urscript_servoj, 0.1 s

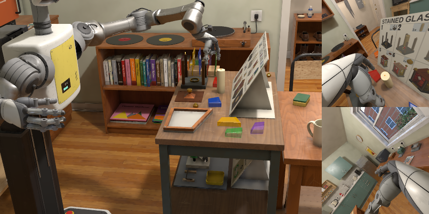R joints -30 32 80 139 -88 61 -103, 296 -465 344, 83 55 -10, 55 -84 -3, 104, tips 9 -10 133, 25 112 135, 7 113 135, -11 113 131. L joints 52 76 -35 93 -126 94 -88, 647 468 170, 15 -15 -98, -40 -91 7, 61, tips 10 2 133, 16 -104 136, 7 -47 80, -11 -43 72. Torso joints 708. Base. Camera 820 -1453 827, -20 88 -42, 98 20 -5
servoj([-0.5287, 0.5642, 1.4016, 2.4257, -1.5342, 1.0715, -1.7949]) # right
rq_move(0) # right
set_thumb([0.009, -0.010, 0.133]) # right
set_index([0.025, 0.112, 0.135]) # right
set_middle([0.007, 0.113, 0.135]) # right
set_ring([-0.011, 0.113, 0.131]) # right
servoj([0.9029, 1.3201, -0.6029, 1.6268, -2.2030, 1.6478, -1.5399]) # left
rq_move(106) # left
set_thumb([0.010, 0.002, 0.133]) # left
set_index([0.016, -0.104, 0.136]) # left
set_middle([0.007, -0.047, 0.080]) # left
set_ring([-0.011, -0.043, 0.072]) # left
set_torso([0.708])
set_base([0.000, 0.000, 0.0000])

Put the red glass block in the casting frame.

servoj([-0.5268, 0.5540, 1.3953, 2.4254, -1.5347, 1.0708, -1.8065]) # right
servoj([0.9430, 1.2545, -0.6669, 1.4675, -2.3066, 1.7119, -1.6783]) # left
set_thumb([0.010, 0.002, 0.134]) # left
set_middle([0.006, -0.047, 0.081]) # left
set_torso([0.711])
set_base([0.000, 0.000, 0.0001])
